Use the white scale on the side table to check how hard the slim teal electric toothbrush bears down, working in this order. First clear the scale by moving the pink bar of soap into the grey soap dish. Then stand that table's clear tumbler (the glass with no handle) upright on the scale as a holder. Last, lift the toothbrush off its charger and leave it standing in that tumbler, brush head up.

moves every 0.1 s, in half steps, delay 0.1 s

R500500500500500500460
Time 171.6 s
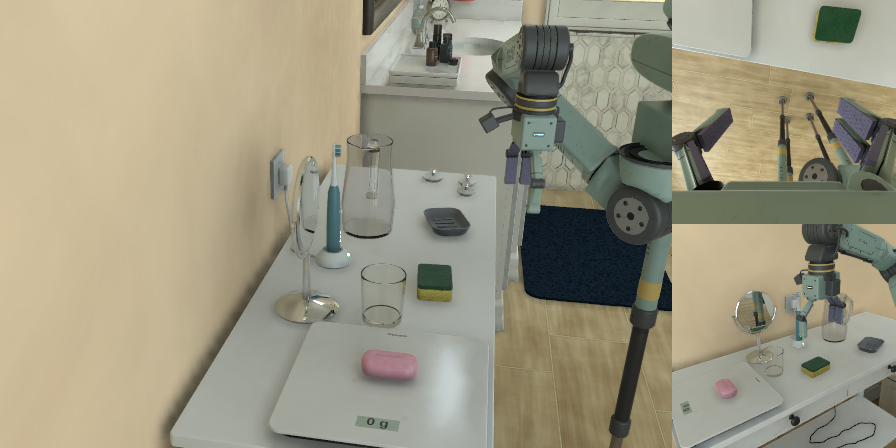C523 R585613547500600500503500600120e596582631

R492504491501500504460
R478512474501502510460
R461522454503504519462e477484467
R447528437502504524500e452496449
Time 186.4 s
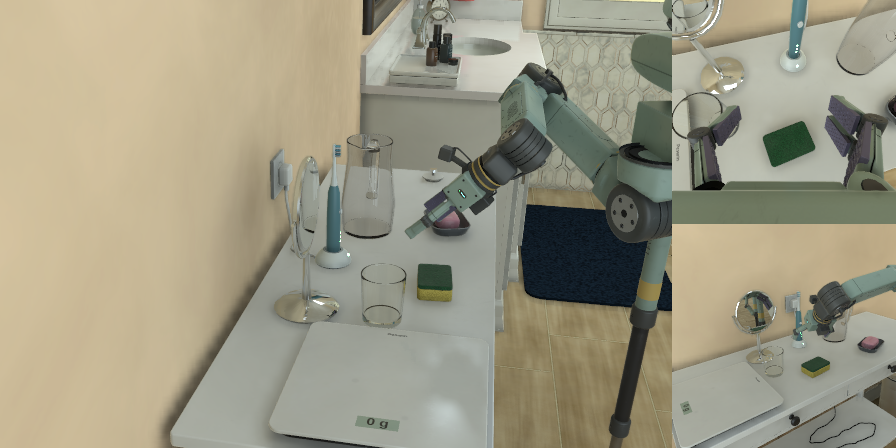C523 R547638577437571531543499590104e610593647

R470510405498462501500
R471512407500464500500
R474512417500468500500
R480510436498474501500
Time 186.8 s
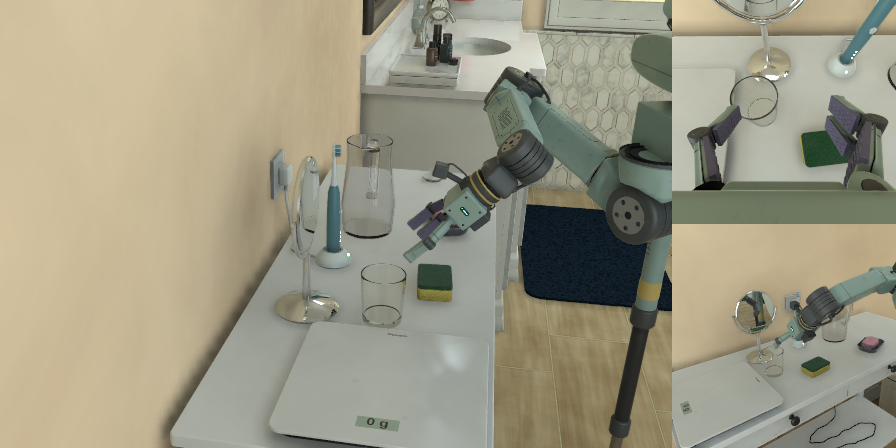C523 R540640555430571512516499599104e595593637

R488508461497482500500
R494504481
R496502493500496500500
hold
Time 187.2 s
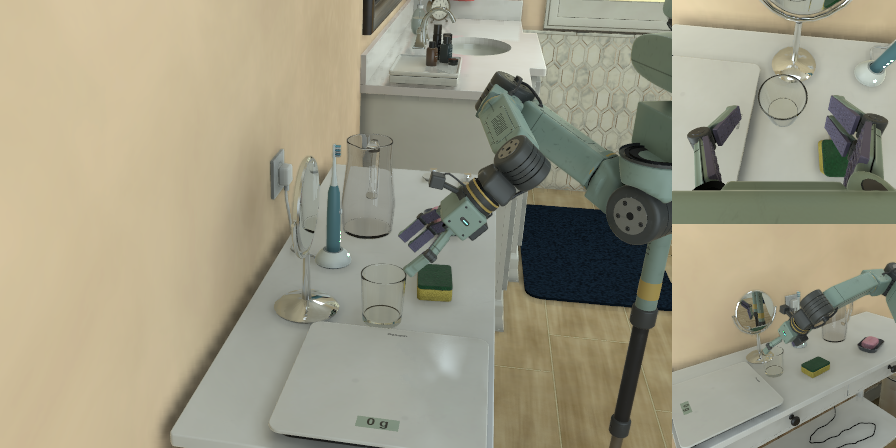C523 R539641550430571506508500600104e593595636

R500500500
hold
hold
hold
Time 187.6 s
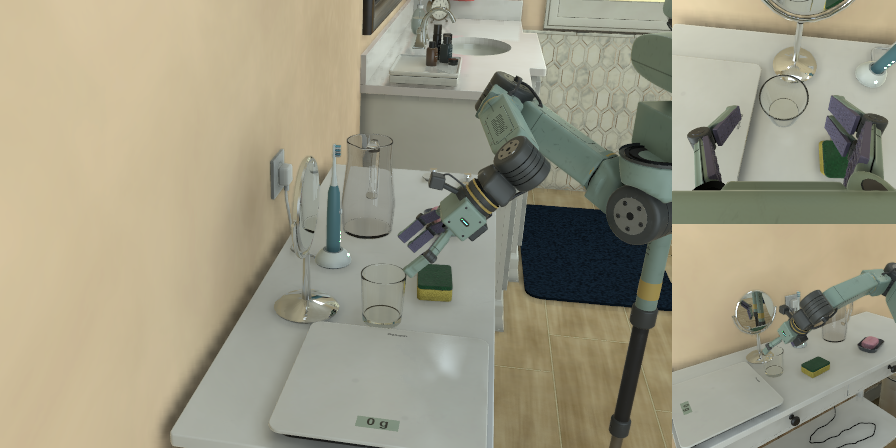C523 R539641550430571506508500600104e593595636

R488516502
R477534501
R466554503
R459562504
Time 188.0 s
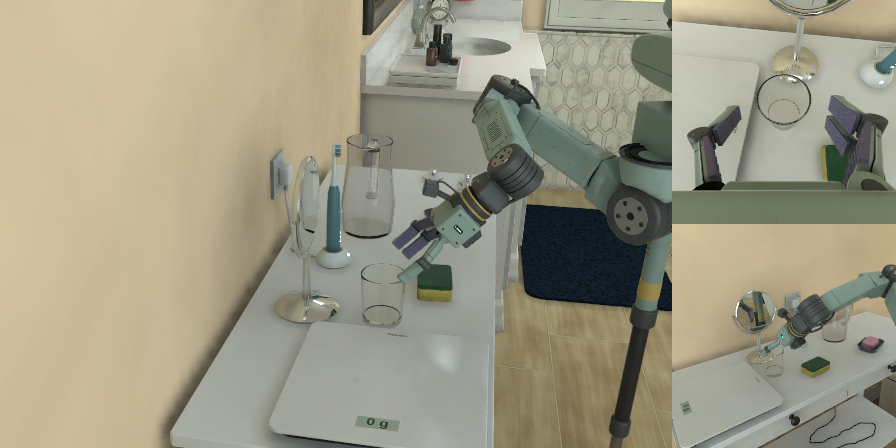C523 R534648550430571506508500600104e591598635

R463558503
R470548502500500500460
R479536502498500501460
R484524503498500501460
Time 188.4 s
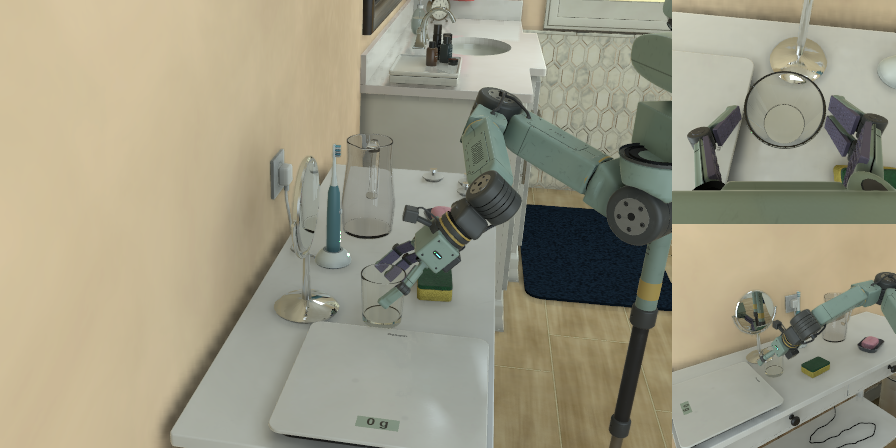C523 R528658550430571506508500600100e587604635

R491512502500500500461
hold
R500500500
hold
